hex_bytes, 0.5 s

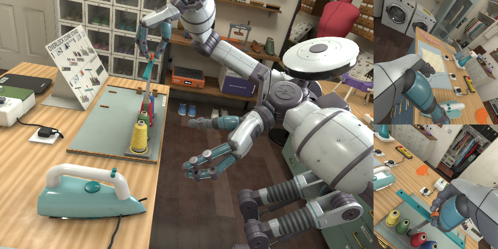R -69 293 936, 0 100 -2, -98 0 -19, 10, tips 22 43 153, 34 74 155, 9 74 154. L 79 360 518, -89 43 13, 3 -22 97, 119, tips 21 14 152, 30 -130 154, 6 -130 154. Base. Camera 1523, 9 51 85, 98 -18 0

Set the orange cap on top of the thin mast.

7FD7F4845800800800FFF800800800800800800800800800800800800800800800000800800800800800800800800800800800800
